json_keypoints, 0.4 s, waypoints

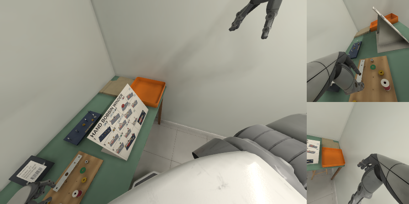R 383 -583 615, 0 0 -100, 100 0 0, 104, tips 9 -10 133, 25 112 135, 7 113 135, -11 113 131. L 321 380 125, 4 -14 -99, -97 22 -7, 16, tips 15 -28 134, 17 -73 135, 7 -47 80, -11 -44 72. Base. Camera 121 -35 736, 59 -29 -76, -45 -90 0
{"right": {"points": [383.5, -583.1, 735.5, 321.4, -582.9, 615.6, 445.1, -582.9, 615.4], "thumb": [8.8, -10.0, 133.1], "index": [24.9, 112.2, 134.9], "middle": [6.5, 112.7, 135.3], "ring": [-11.4, 113.1, 131.3]}, "left": {"points": [315.9, 396.4, 243.6, 302.9, 383.9, 123.5, 338.3, 375.8, 126.0], "thumb": [14.8, -27.6, 134.1], "index": [16.5, -73.2, 135.4], "middle": [6.8, -47.1, 80.3], "ring": [-11.1, -43.8, 71.5]}, "base": [0.0, 0.0, 0.000]}

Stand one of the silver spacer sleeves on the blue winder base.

{"right": {"points": [383.5, -583.2, 735.6, 321.4, -582.9, 615.7, 445.1, -583.0, 615.4]}, "left": {"points": [268.6, 396.8, 244.3, 253.4, 396.8, 123.9, 287.5, 384.6, 125.1], "thumb": [14.5, -28.1, 134.1], "index": [16.5, -74.0, 135.3], "middle": [6.7, -46.9, 80.2], "ring": [-10.6, -43.7, 71.5]}, "base": [0.0, -0.1, 0.000]}
